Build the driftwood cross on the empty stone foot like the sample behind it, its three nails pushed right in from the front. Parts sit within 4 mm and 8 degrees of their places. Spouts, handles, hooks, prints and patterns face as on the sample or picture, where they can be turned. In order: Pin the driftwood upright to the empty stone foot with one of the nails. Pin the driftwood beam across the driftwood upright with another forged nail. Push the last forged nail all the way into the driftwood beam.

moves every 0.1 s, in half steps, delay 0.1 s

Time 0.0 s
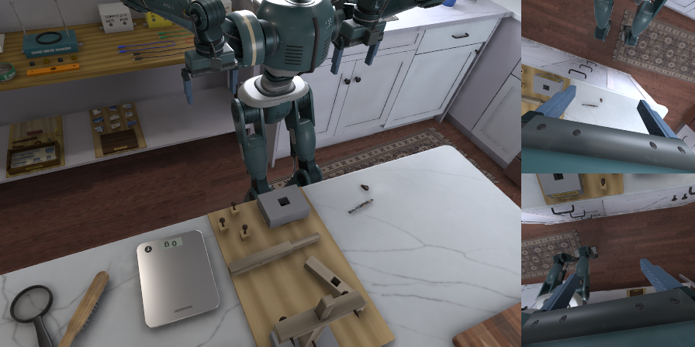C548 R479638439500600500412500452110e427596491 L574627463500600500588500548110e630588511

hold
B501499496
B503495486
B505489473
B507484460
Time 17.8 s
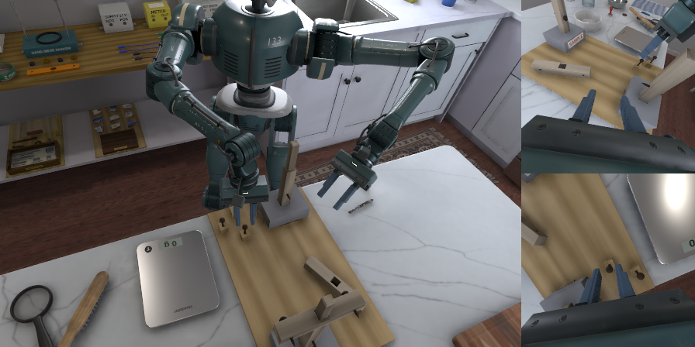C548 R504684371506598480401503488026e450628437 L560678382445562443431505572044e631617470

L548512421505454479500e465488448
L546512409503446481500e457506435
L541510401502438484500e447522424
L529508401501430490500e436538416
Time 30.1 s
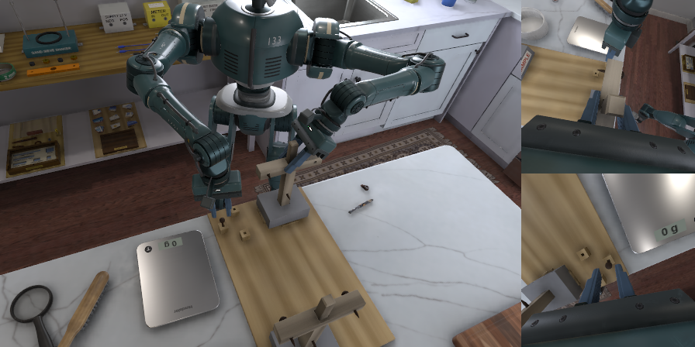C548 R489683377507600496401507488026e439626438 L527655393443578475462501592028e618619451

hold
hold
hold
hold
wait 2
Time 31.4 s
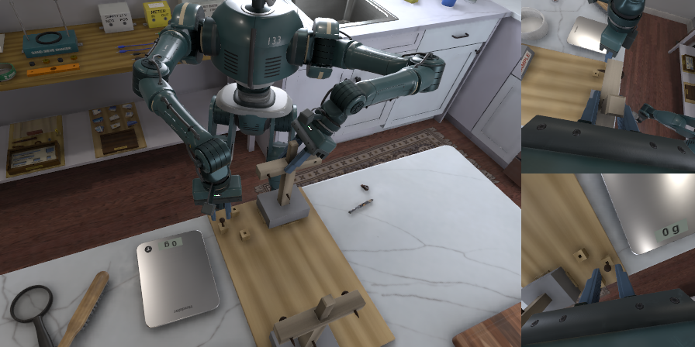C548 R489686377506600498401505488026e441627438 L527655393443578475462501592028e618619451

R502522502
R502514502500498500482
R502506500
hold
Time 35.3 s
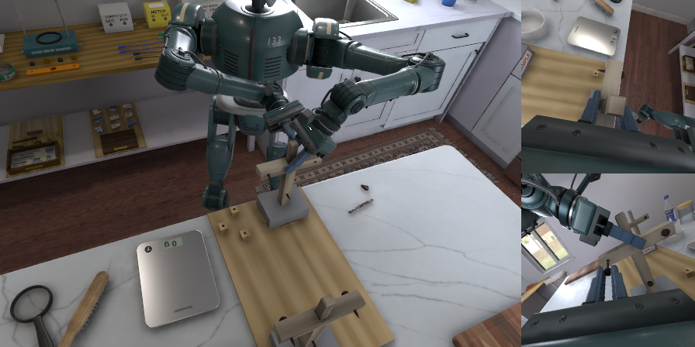C548 R539653415536499407410527465012e458621439 L527655393443578475461501592028e618619451

R510500472e504496501
R512500468e504496501
R511500466e504500501
R511502466e502504500
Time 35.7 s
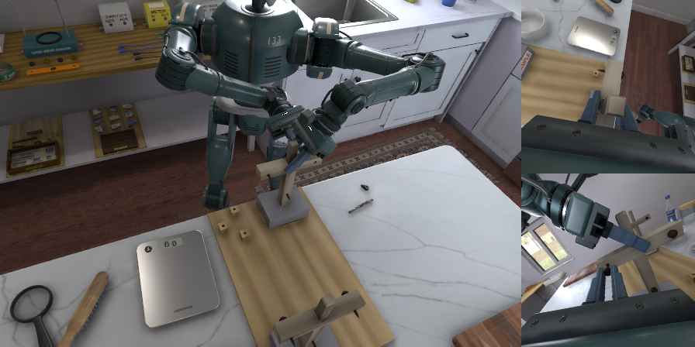C548 R541653409536499407410527465012e458620439 L527655393443578475461501592028e619619451

R512502468e502502500 L498512502502498500500
R509500475 L497512505
R504500483500502500500 L497512505502496500500
R501500490
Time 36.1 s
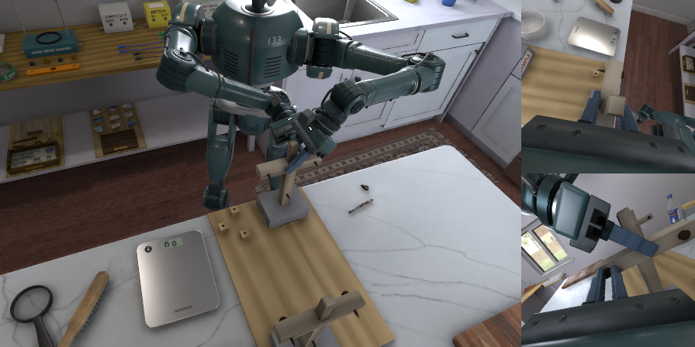C548 R543653404536499407410527465012e458621439 L527655393443578475461502592028e619619451

hold
R501500492 L498512502504498499500
R499500494500500500510 L498512500502498500500
R499502496
hold
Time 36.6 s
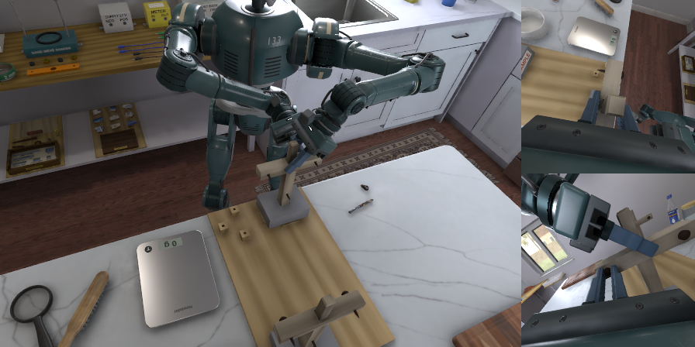C548 R543653404536499407410527465014e458621439 L527655393443578475461501592028e619619451

hold
hold
hold
R502500502 L498510500
R499498506 L500508500500500500520
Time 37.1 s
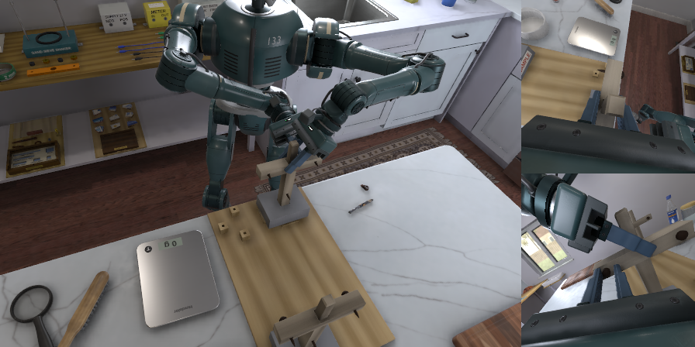C548 R543653404535499406410527466022e458621439 L527655393443578475461501592028e619620451

R492498513 L500504500
R484500518500500500540 L500500500
R476500517500500500540e486492500 L500496500498500500500
R467500513500500500540e480490501 L502496500
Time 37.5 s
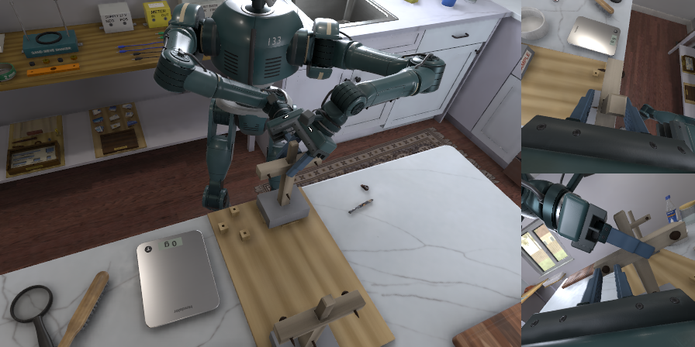C548 R540653407536499407410527465026e457621439 L527655393443578475461501592048e619620451

R461500507500500500540e470490500 L504496501
R456500504500500500540e464492501 L506490503500500500537
R456500502500500500536e460490501 L517478508
R458500502 L532464514
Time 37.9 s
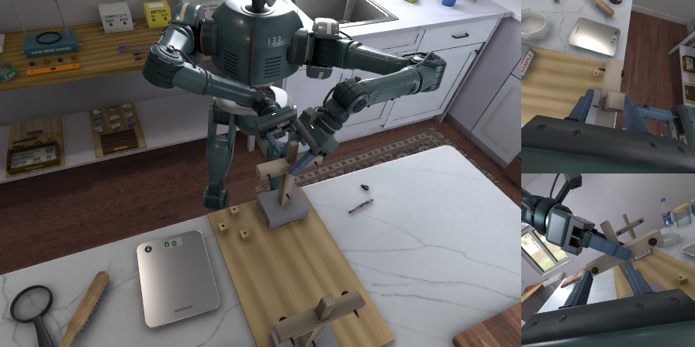C548 R531653409536499407410527465062e451619439 L529654393443578474461502592055e620619452

R466500503 L547452522
R476502503 L558442526
R488500502 L564438527
L560444526
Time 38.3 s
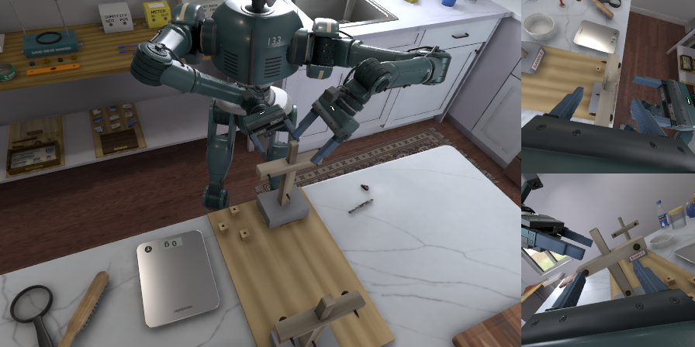C548 R525653409536499407410527465085e443618439 L540642398443578474461502592085e625619459

R500500498 L545460518
L530474512
L513488506
hold
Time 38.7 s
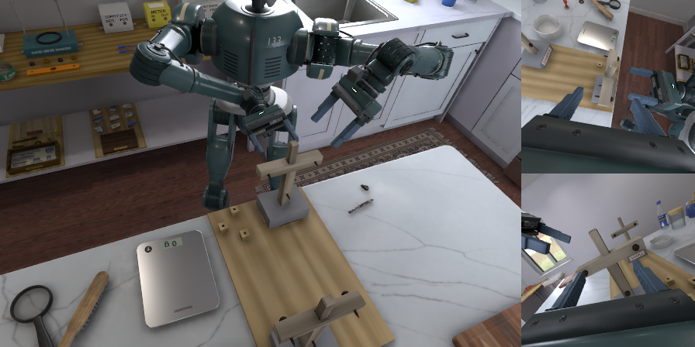C548 R524653409536499407410527465085e443618439 L549634402443578474461502592085e629619466

hold
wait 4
R500500502
hold
hold
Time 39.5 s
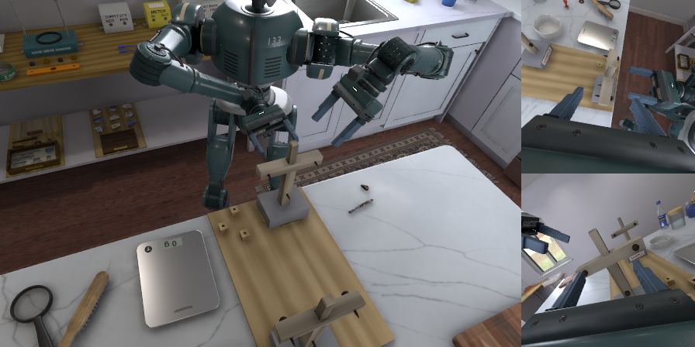C548 R524653409536499407410527465085e443618439 L549634402443578474461502592085e629619466

hold
hold
hold
hold
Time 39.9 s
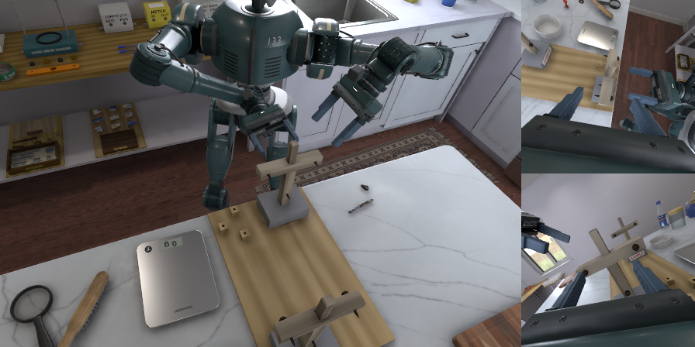C548 R524653409536499407410527465085e443618439 L549634402443578474461502592085e629619466

hold
hold
hold
hold
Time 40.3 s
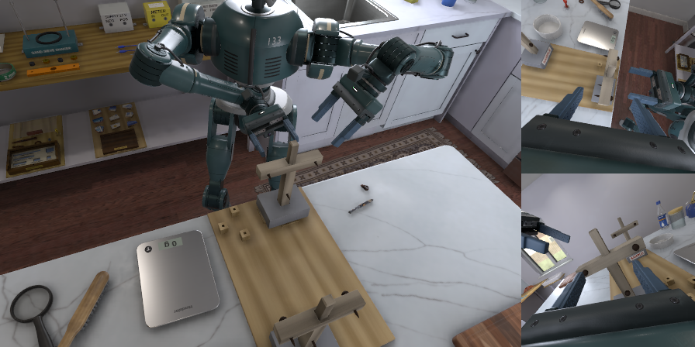C548 R524653409536499407410527465085e443618439 L549634402443578474461502592085e629619466

done
